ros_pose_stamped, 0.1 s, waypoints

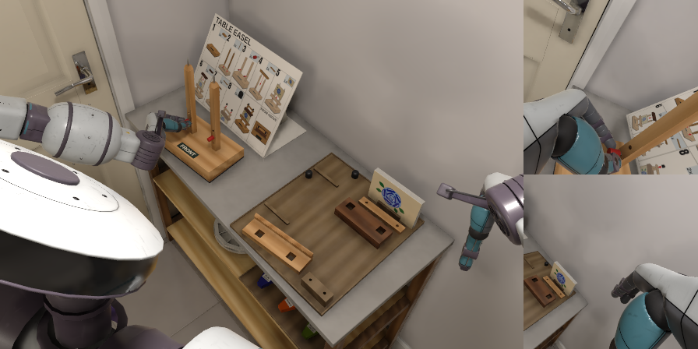R 575 -387 422, 0 0 -100, 100 0 0, 119, tips 21 -14 152, 30 130 154, 6 130 155. L 774 465 106, 85 -24 -48, -18 -97 17, 0, tips 22 -44 153, 24 -72 154, 9 -56 79. Base. Camera -27 -307 1129, 55 34 -76, 52 -86 0
right_pose: {position: {x: 0.5754, y: -0.3872, z: 0.4215}, orientation: {x: -0.707, y: -0.707, z: 0.000, w: 0.000}}
right_gripper: {position: 0.1190}
right_thumb: {thumb_x: 0.0213, thumb_y: -0.0136, thumb_z: 0.1519}
right_index: {index_x: 0.0299, index_y: 0.1296, index_z: 0.1536}
right_middle: {middle_x: 0.0057, middle_y: 0.1303, middle_z: 0.1545}
left_pose: {position: {x: 0.7737, y: 0.4653, z: 0.1056}, orientation: {x: 0.859, y: -0.035, z: 0.497, w: 0.119}}
left_gripper: {position: 0.0000}
left_thumb: {thumb_x: 0.0222, thumb_y: -0.0442, thumb_z: 0.1528}
left_index: {index_x: 0.0242, index_y: -0.0720, index_z: 0.1543}
left_middle: {middle_x: 0.0089, middle_y: -0.0561, middle_z: 0.0789}
base: {forward: 0.0000, left: 0.0000, turn_left: 0.000}

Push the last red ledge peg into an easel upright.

right_pose: {position: {x: 0.5757, y: -0.3871, z: 0.4222}, orientation: {x: -0.707, y: -0.707, z: 0.000, w: 0.000}}
right_thumb: {thumb_x: 0.0212, thumb_y: -0.0135, thumb_z: 0.1519}
left_pose: {position: {x: 0.7773, y: 0.4650, z: 0.1055}, orientation: {x: 0.859, y: -0.035, z: 0.497, w: 0.118}}
left_thumb: {thumb_x: 0.0240, thumb_y: -0.0545, thumb_z: 0.1498}
left_index: {index_x: 0.0260, index_y: -0.0618, index_z: 0.1515}
left_middle: {middle_x: 0.0088, middle_y: -0.0562, middle_z: 0.0789}
base: {forward: 0.0003, left: 0.0002, turn_left: 0.001}
